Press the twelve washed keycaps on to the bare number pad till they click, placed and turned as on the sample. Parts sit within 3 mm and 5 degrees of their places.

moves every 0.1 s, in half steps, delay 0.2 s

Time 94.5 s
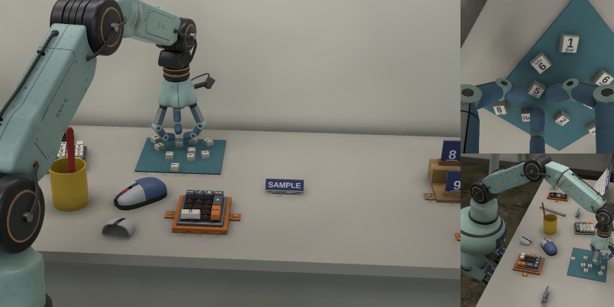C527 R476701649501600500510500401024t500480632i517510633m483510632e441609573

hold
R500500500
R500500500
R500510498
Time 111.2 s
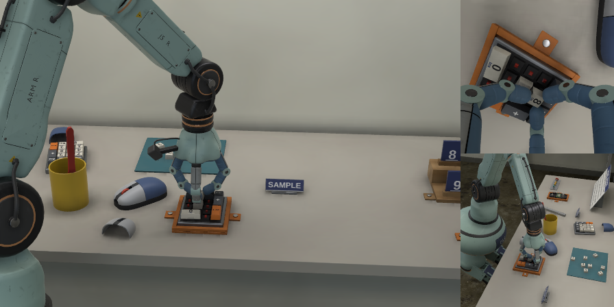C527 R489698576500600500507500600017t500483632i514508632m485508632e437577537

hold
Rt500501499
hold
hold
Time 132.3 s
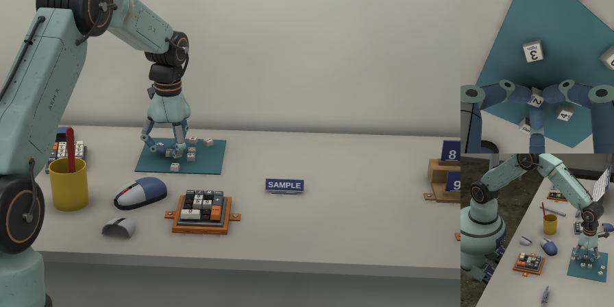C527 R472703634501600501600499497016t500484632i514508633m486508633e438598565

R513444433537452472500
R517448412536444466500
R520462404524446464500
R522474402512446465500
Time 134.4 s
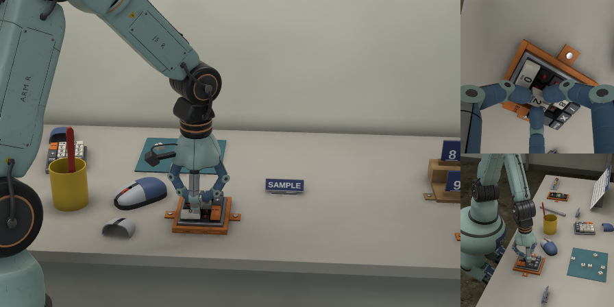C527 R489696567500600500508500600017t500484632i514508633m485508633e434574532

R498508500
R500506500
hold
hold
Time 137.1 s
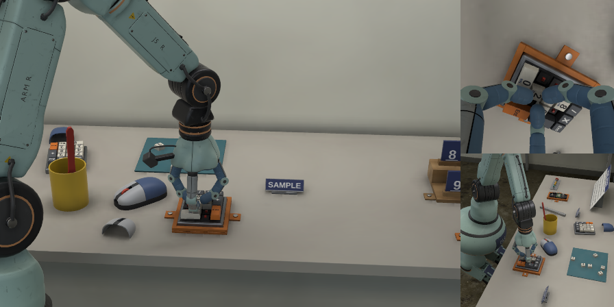C527 R489697567500600500512500599012t500486633i512507633m488507633e435574532

Rt500504500i495497500m505497500
Rt500505500i496497500
Rt500505500i496498500m504497500
Rt500501499i498499498m502499498
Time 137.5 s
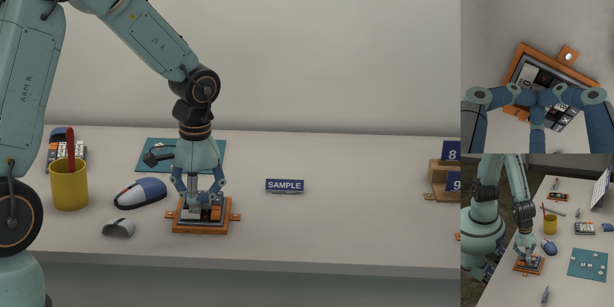C527 R489697567500600500512500599001t500491633i507504633m493504633e435574532

R500502498t500503498i495497497m505497497
Ri495497496
R500504498m505497497
R500506498
R500506500500506500500
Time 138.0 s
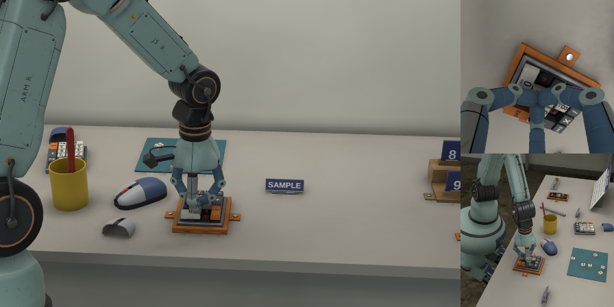C527 R489697566500600500512500599000t500492633i507504634m493504634e435574532

R500504500500514500500t500508495i490494492m510494492
R500504500500514502500t500515488i480489482m519489482
Rt500521481i473485470m526485470
R500498500500502500500
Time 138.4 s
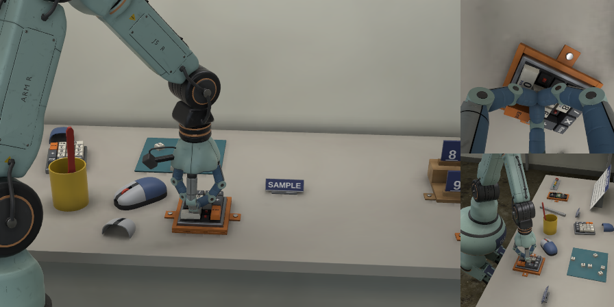C527 R489698566501600500517500599000t500492633i507504634m493504634e435574533

R498486500t500519483i475485472m525486472
R498478500
R500474500
R500482500
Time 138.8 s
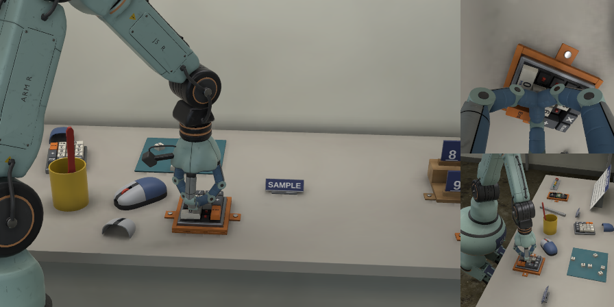C527 R488697566500600500520500598000t500494632i505503632m495503632e434574532

R500492500
Rt500517485i477486475m523487475
Rt500513489i481490481m519490481
Rt500509492i486492487m515493487
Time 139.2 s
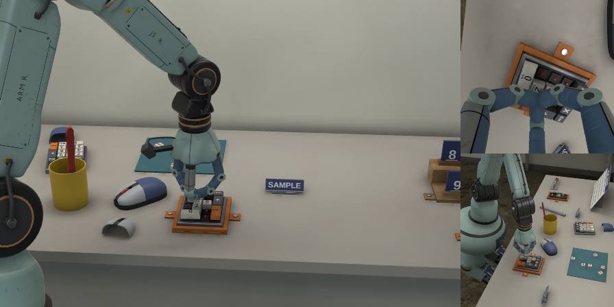C527 R488693566500600500520500598000t500494632i505503632m495503632e432573531

R500510500t500505495i491496492m510496492
R500522500t500501498i496499497m504499497
R502528500t500499499i498500498m502500498
R502526500i498499498m501500498
R500522500
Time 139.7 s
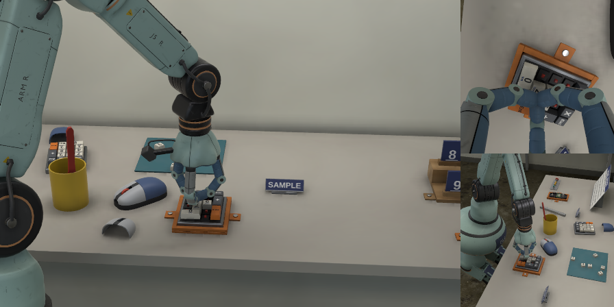C527 R488694566500600500520500598000t500493632i505503633m495503632e434574531

R500516500i498499498
R500518500t500505498i493496495m508496495
R500520500t500513492i483491486m517491486
Rt500519486i476487475m524487476
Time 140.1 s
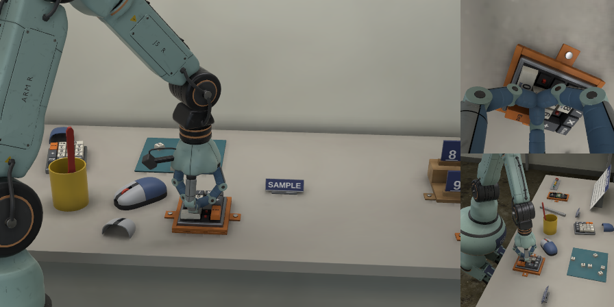C527 R489699566500600500520499598000t500492630i506503631m493503631e436575533

R500518500
R500506500t500518487m524486477
R500484500i475486476
R500478500t500518486m524486475
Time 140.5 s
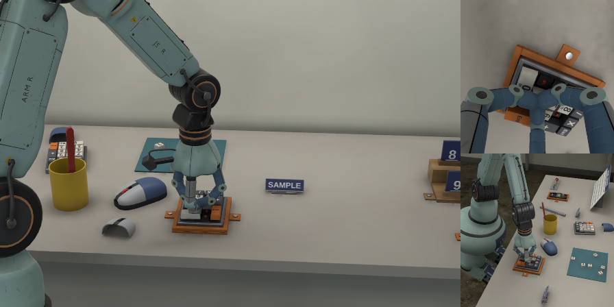C527 R489699566500600501520499598000t500494630i506503630m495503630e436575533

R500484500t500519485i475485474m525485474
Rt500519484i475486473
hold
hold
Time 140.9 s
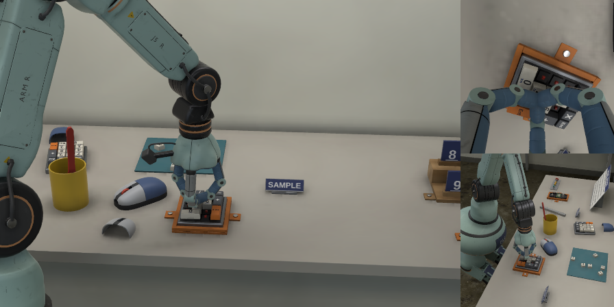C527 R489696566500600500520500598000t500494632i505503632m495503632e434574532

R499494504505498495500t500515486i478488477m521488477
R498486514512498488500t500503494i491495490m508495490
R494480536522494479500t500490500i507505499m492505499
R492476560531492471500t500485501i513508501m487508501
R490476582536490469500t500487503
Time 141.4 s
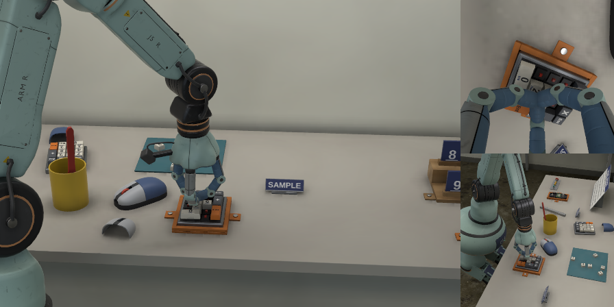C527 R489694568504600504519495598000t500494631i505503632m495503632e432573530

R491478600533486473500
R492482610523484482500t500498500
R492488618516484490500i501500500
R492496618509486497500t500501500i499500500m500499500
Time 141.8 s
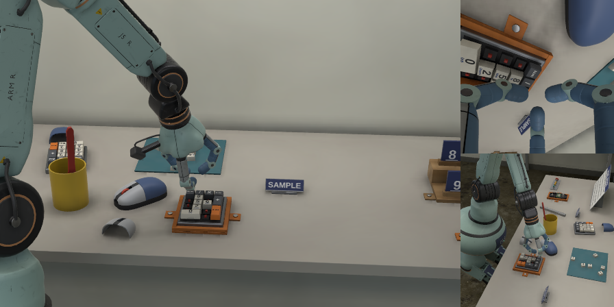C527 R487689585523593528508470595024t500479633i517510633m483510633e425570527

R492504620502486500500
R492516620493484505500
R493530614480484513500m501500500
R496540595466486519500
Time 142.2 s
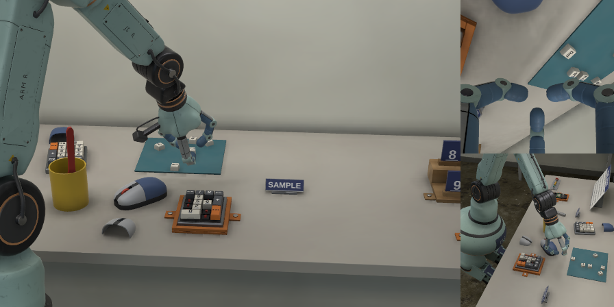C527 R486688610523590536496464593024t500480633i517510633m482510633e429575536

R500548571458490523500
R501542541460494520500
R501530518469494515500
R499516506482496511500
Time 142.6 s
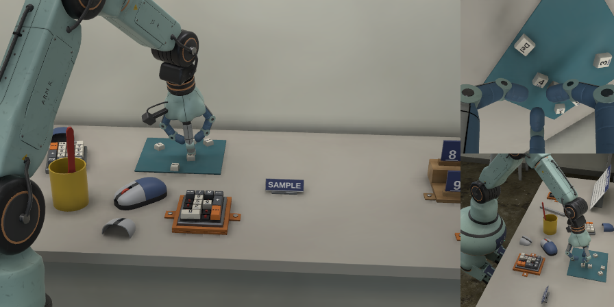C527 R484697630508598516490485598024t500480633i517510633m483510633e439590557

R500506500493500505500
hold
R500500500
hold
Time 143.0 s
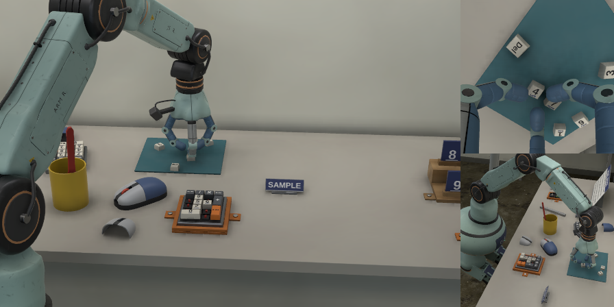C527 R484701632500600500489500599024t500480633i517510633m483510633e443600565

hold
R500510500
R498520500
R498520500
R500512498
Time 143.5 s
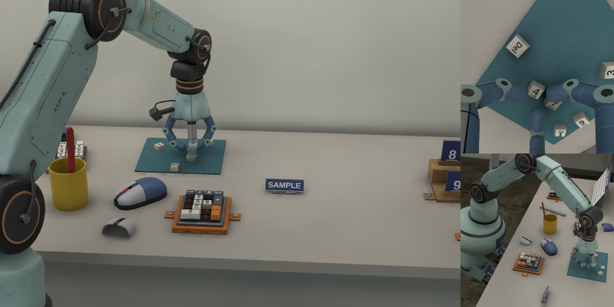C527 R484702632500600500489500599024t500480633i517510633m483510633e443601565

hold
R500502500
hold
hold
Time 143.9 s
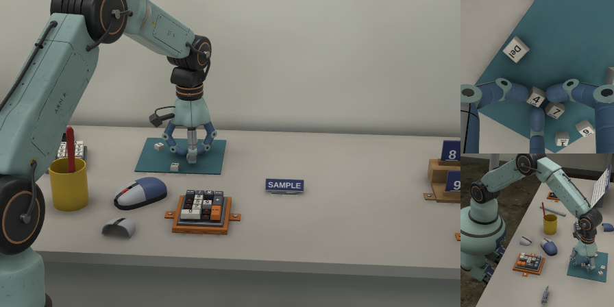C527 R484705632500600500489500599024t500480633i517510633m483510633e444601566

Rt500505500i495497500m504497500
hold
Rt500505500m505497500
Rt500500499i499499499m501500499
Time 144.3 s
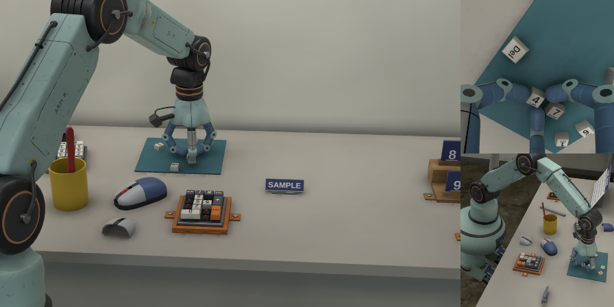C527 R484705632500600500489500599019t500482633i515509633m484509633e444602566

R500498500t500500499i498499498m502500498
R500488500
R500476498502502498500
R500462490513516494500i499499499m501499499
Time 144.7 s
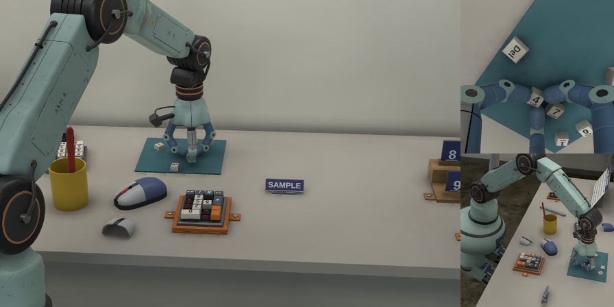C527 R484704632500600500489500599017t500483633i514508633m486508633e444601566

R498452473528536489500
R497444443547558486500
R499444411555574487500
R501454387549584498500
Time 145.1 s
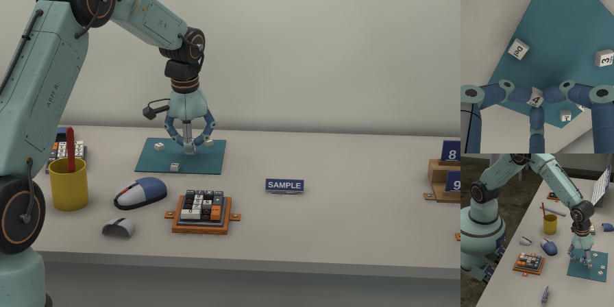C527 R484696629507599515507485599017t500483633i514508633m486508632e440592558

R500470376537586510500
R501488374523584520500
R501500372515586529500
R502514379505584533500
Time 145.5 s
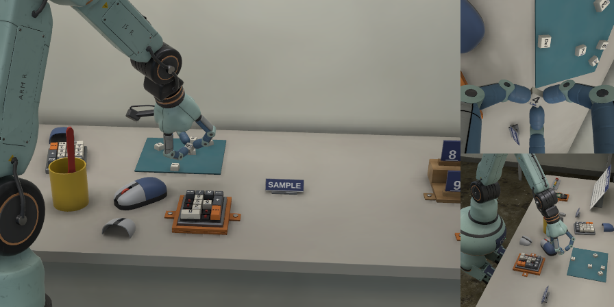C527 R484686605524590537561457566017t500483633i514508633m486508632e427574534

R503526385491582539500
R503534407477572541500
R505538432467558541500
R506532463466538535500
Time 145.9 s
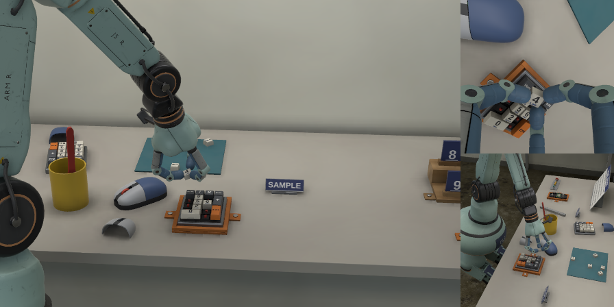C527 R485690579519595524596477515017t500483633i514508633m486508632e422569525

R505526483471522526500
R501514494484510513500
hold
hold
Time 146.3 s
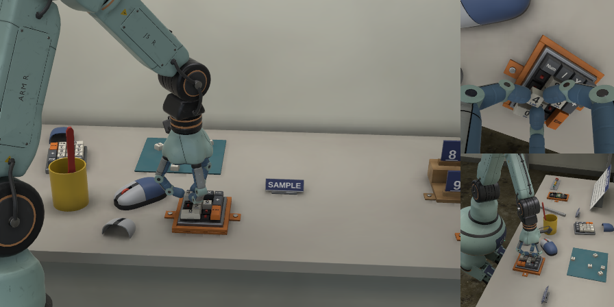C527 R485696571501600501600499492017t500483633i514508633m486508632e432573532

hold
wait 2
R500506502500502500500
R500510502500504500500
R500510502
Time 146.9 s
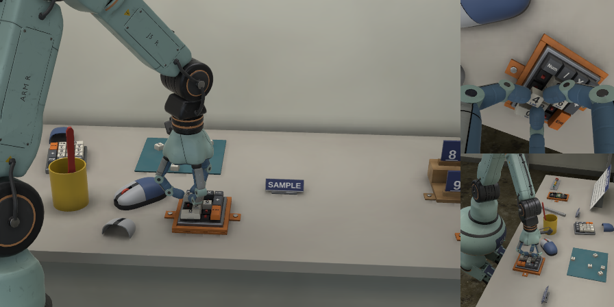C527 R485696571500600500600500492017t500483633i514508633m486508632e433574533

R500508500
hold
hold
hold
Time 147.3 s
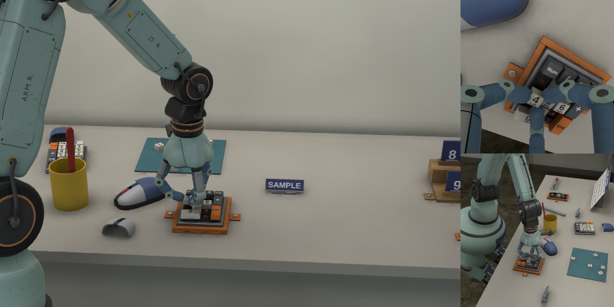C527 R485698571500600500599500490017t500483633i514508633m486508632e434575534

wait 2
Ri499500500m501500500
Ri499500500m501500500
Rt500498500i502501500m498501500
Rt500497500i503501500m497501500
hold
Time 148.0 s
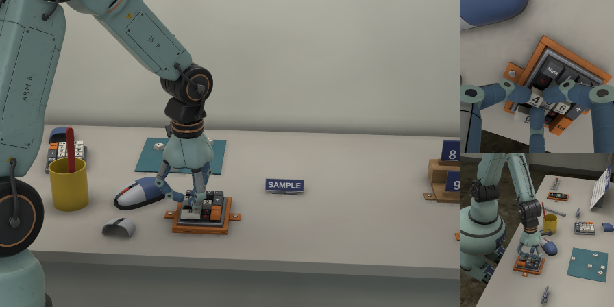C527 R485698571500600500599500490017t500483633i514508633m485508633e434575534

Ri502501500
hold
hold
R500498500
R500494500
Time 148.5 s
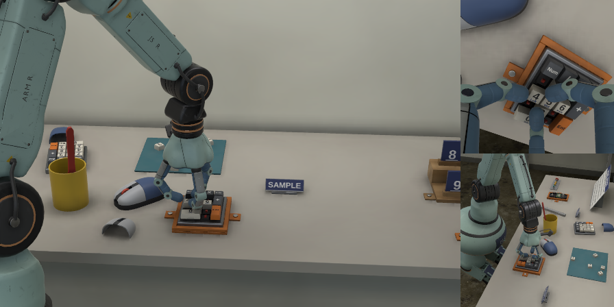C527 R485698571500600500599500490023t500480633i517509633m483509633e434575534

R500492500m500501500
hold
hold
hold
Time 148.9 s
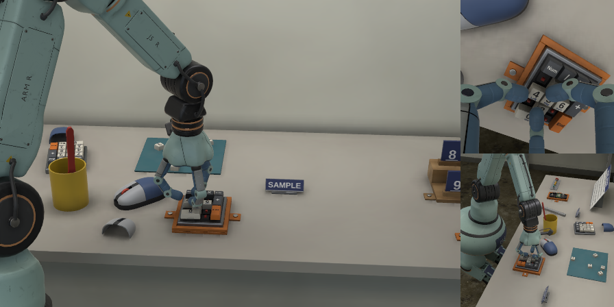C527 R485697571500600500599500490023t500480633i517509633m483509633e433574534

Rt500505500i495498500m505498500
hold
Rt500505500i495498500m504497500
Rt500504500i495497500m504497500
Rt500504500i496497500m504497500
Rt500504500i495497500m505497500
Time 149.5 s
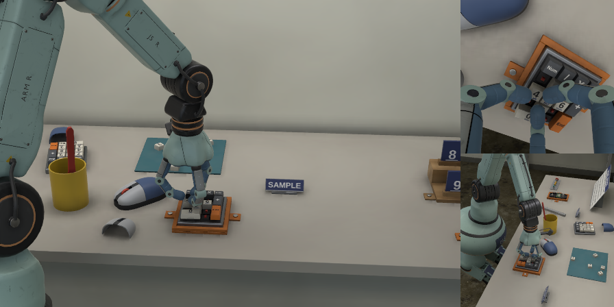C527 R485697571500600500599500490014t500485633i513508633m487508633e433574534

Rt500504500i495497500m505497500
Rt500505500i495497500m505497500
Rt500505500i496497500m505497500
Rt500505500
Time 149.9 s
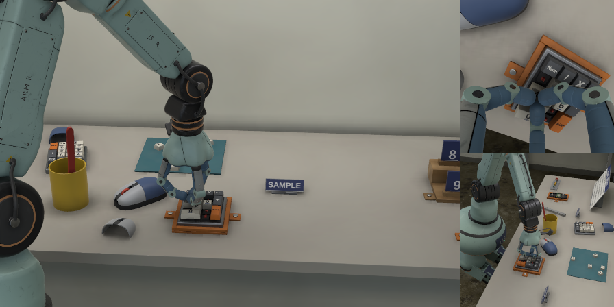C527 R485697571500600500599500490005t500489633i509505633m491505633e433574534

Rt500502498i496498497m504498497
R496502501t500503498i494497496m505497496
R496506501t500503497m506497496
R498512500t500504498
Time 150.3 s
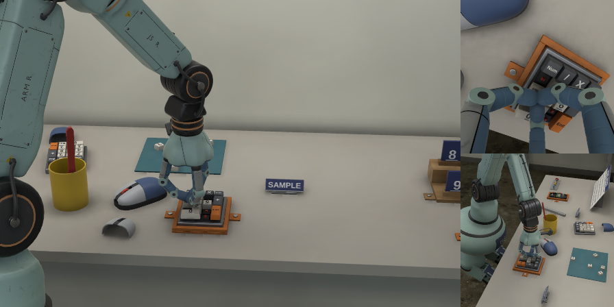C527 R485697571500600500599500490000t500492634i507504634m493504634e433574534

R500514500
R500518500
R500522500
R498524500t500510493i485492489m515492489
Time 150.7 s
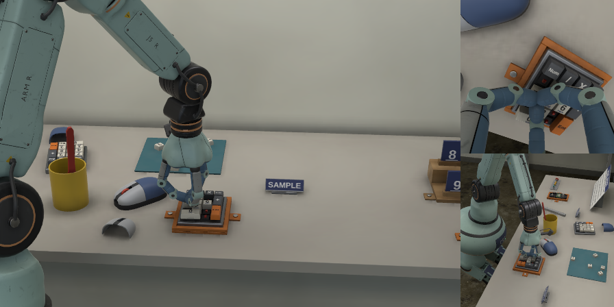C527 R484698572501600500599499490000t500493633i507503633m493503633e434575534

R498524500t500517487i477488478m523488478
Rt500520483i473486471m527486471
R498510498i474485473m526486473
R498490498t500519485
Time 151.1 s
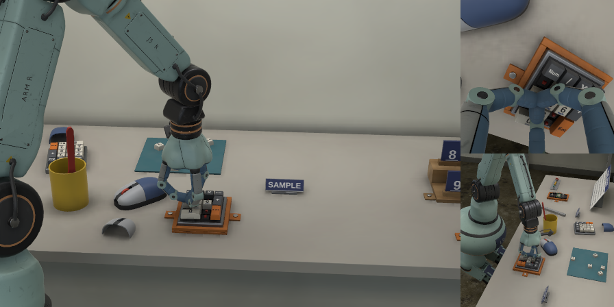C527 R484699572501600500599499490000t500494631i505503631m494503631e434575534

R500480498i474485473
R500484500t500519484
R500494500t500519483
hold
